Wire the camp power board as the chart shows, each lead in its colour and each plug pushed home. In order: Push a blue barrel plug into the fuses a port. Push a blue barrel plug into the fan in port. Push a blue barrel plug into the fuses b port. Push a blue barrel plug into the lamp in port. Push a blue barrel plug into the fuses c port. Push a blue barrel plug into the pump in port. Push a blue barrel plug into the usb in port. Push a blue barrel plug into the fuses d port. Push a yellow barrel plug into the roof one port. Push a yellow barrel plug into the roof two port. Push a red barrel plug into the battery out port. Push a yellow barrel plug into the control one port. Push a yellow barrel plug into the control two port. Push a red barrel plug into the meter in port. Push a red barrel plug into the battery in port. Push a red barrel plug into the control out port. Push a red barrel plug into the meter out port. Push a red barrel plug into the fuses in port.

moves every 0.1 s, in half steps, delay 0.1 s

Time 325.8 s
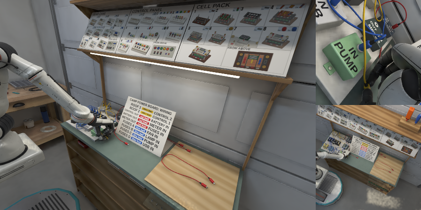C524 R421661460528596491535499594000t525552654i526580656m509562595r486558585l470558577e333521409

R498476500501500496500t501514493i502486493m500500496l500501497
R496454499504500493500t501515493m500501497r499501497l500501497
R493430498508506490500m500502498r499502498
R493410498514512490500m500502498
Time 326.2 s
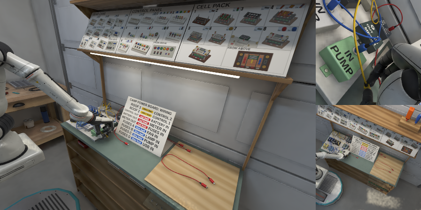C524 R421656460531595492534496594000t525553654i526580656m509562591r486558581l469559573e328519408

R490402500523520492500r500502499
R484402500528526497500
R472406505533528500500
R463414515534524504500
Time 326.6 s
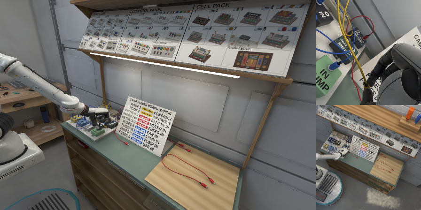C524 R418635460536593503547480586000t525553654i526581656m509564589r486560580l469559572e308516400

R458432541533518508500
R463450569534512514500
R479472590532508521500
R495484600531506525500
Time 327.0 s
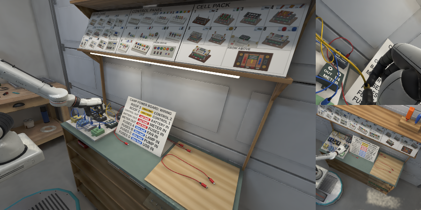C524 R410619470532592522560463571000t525553654i526581656m509564589r486561580l469559572e293517394

R505496604529506528500
R509500605530506530500
R509500605530508530500
R509500605530510530500
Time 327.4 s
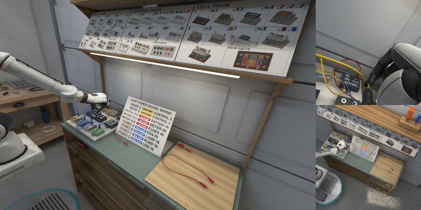C524 R409617493514591540572463559000t525553654i526581656m509564589r486561580l469559572e306516400

R509500603528510530500
R510502602528510530500
R510508602526512531500
R508516601524514531500
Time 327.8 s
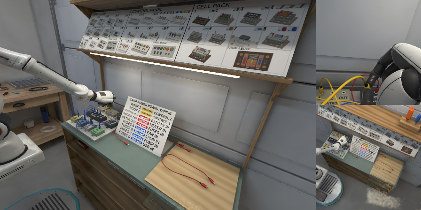C524 R409617517497582557583471547000t525553654i526581656m509564589r486561580l469559572e320518410

R508536593520514532500
R507558581516512531500
R505576556509510527500
R505582530502508518500
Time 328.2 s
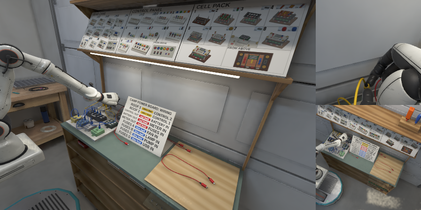C524 R410625539483571568592488536000t525553654i526581656m509564589r486561580l469559572e332524424

R503572512498504511500
R502556501498502507500i503485492
R501530498
R499508496498500500500
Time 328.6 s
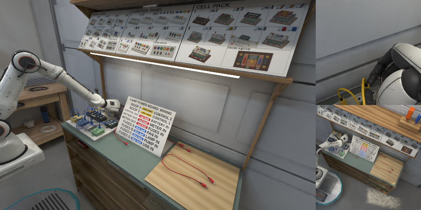C524 R410640543477569568594498533000t525553654i526580656m509564589r486561580l469559572e340530433

hold
R500498498
hold
hold
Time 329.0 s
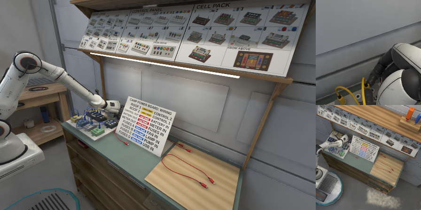C524 R410642543477570568594499533000t525553654i526580656m509564589r486561580l469559572e341530433

R501498498
hold
hold
hold
R493500514500500498500
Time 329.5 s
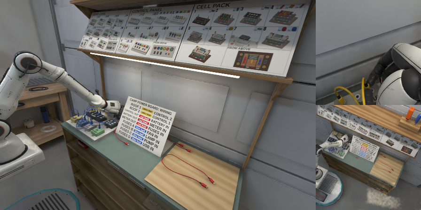C524 R410642543477570568594499533000t525553654i526580656m509564589r486561580l469559572e341530433

R487504532
R486510536499500496500
R487516532
R492516518498502499500
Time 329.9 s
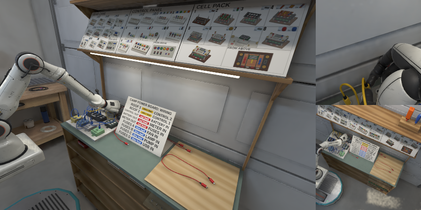C524 R409643549478571567594498534000t525553654i526580656m509564589r486561580l469559572e341532436

R496516507498502500500
R491508504
R483500506
R480496509
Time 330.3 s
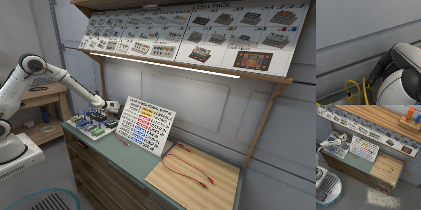C524 R407647552478571566594498533000t524552654i526580656m509564589r486561580l469559572e341534439

R478498510
R477500508
R479498507
R487498505
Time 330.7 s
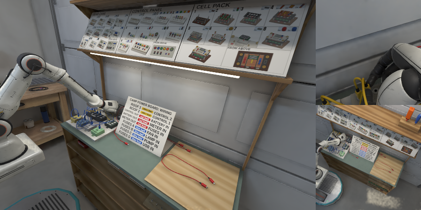C524 R402647554478571567594498533000t524553654i526580656m509564589r486561580l469559572e339533440

hold
hold
hold
R518488489502500500500t502516492i503484492
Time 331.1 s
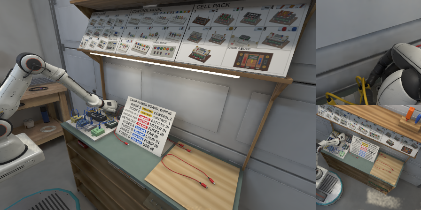C524 R401647554478571567594498533000t524553654i526580656m509564589r486561580l469559572e338533440

R535480481504502499500
R535490481
R521510487500500502500
R509518494
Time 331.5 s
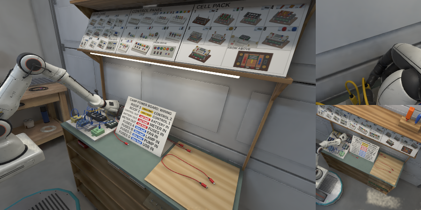C524 R407645552479570568595497532000t524552655i526580657m509564589r486561580l469559572e340533438

R503514497
R500510498
R502514500
R502512500
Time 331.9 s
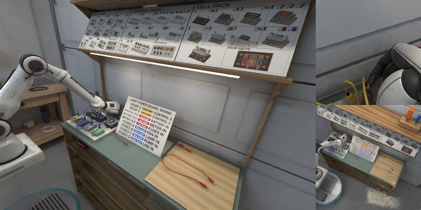C524 R407648551478570568594498533000t525552655i526579656m509564589r486561580l469559572e342534439

hold
hold
R500518500
R500526500
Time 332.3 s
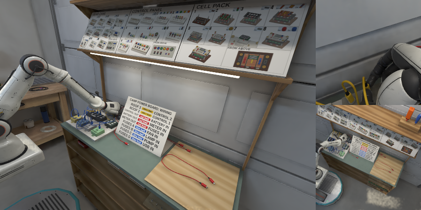C524 R407648551478570568595497533000t525551655i526579656m509564589r486561580l469559572e342535440

R500526500
R500524500
hold
hold
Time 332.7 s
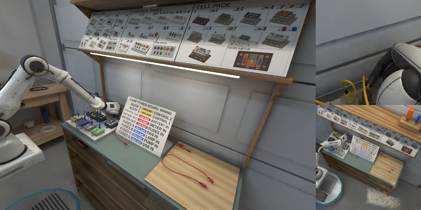C524 R408650551480571567594496533000t526551655i526578656m509564589r486560579l469559572e343535441

R500514498
R500508498
R500506500
hold
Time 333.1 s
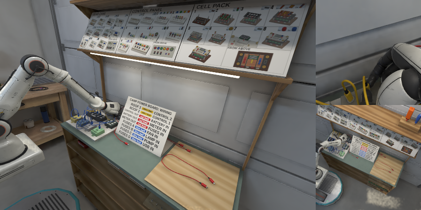C524 R408650551479572567594497533000t525551655i526578656m509564589r486560579l469559572e342535440

hold
R500504498503500503500t501517492i502488493m500500502r500501501l500500501
R500500498t500508496i501497497m500497505r500500505l500500504
Rt499497499i499506500m500497509r500497511l501497509
R501500498t499493500i499510500m500499514r500498508l501496510
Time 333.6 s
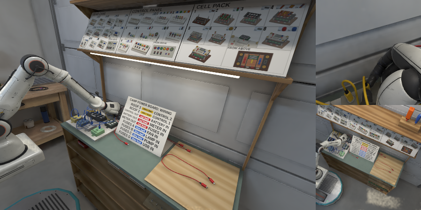C524 R408650551479572567594497533000t525551655i526579656m509563591r486560580l469559573e342535440

R501500496i499509501r500499505
R500496492t500494500r500499505l501499504
R503482479502502500500i500501500m499500502r500499506
R508464465501506498500i500499500
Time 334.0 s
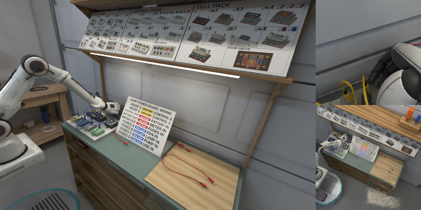C524 R408650551478571567595498533010t524544655i525589657m509562604r486558590l469555583e343535440

R509434461504502493500t500501500r500500501
R506408466504496485500t500502500
R505394468499488471500
R500394465493482463500t500501500
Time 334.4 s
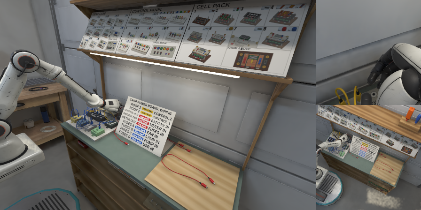C524 R410636543484570569595491531010t525544655i525589657m508561605r486557594l470555585e337528431

R496414443489480462500
R495436419484480461500
R495468402479482464500
R495488394475484465500
